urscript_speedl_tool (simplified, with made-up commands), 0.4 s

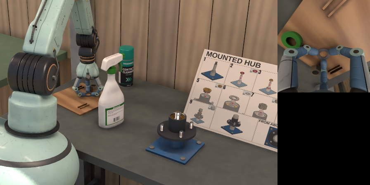R -190 848 1738, 0 100 0, -92 0 39, 31, tips 0 -24 132, 20 11 132, -20 12 132. Base. Camera 856, 1 43 90, 100 -2 0

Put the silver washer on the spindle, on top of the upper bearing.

speedl(in_tool([-0.002, 0.001, -0.036, 0.00, 0.00, 0.00]), a=5)
rq_move(226)
set_thumb([0.000, 0.000, 0.000])
set_index([0.000, 0.000, 0.000])
set_middle([0.000, 0.000, 0.000])
set_base([0.000, 0.000, 0.000])
